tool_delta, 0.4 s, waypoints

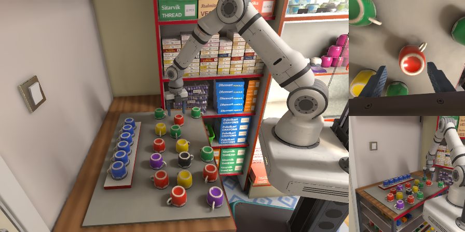R -8 553 928, 0 100 0, 97 0 25, 68. Base. Camera 1441, -2 53 85, 100 4 0

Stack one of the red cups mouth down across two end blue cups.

R501510502499500501500 B500500500
